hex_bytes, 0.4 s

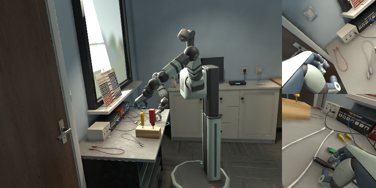R 91 740 1786, 7 86 -50, -99 1 -12, 9, tips 14 24 91, 15 55 92, 6 36 62, -8 34 55. L -35 433 1270, 2 99 17, 99 0 -14, 13, tips 14 -21 91, 14 -58 92, 6 -37 62, -8 -34 56. Base. Camera 739, -2 25 97, 100 8 0

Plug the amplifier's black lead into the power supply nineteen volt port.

7E0806827800800800E398008008008017F07FD8008008008008008007FE8047FF800800800D35800800800800800800800800800800800800800800800
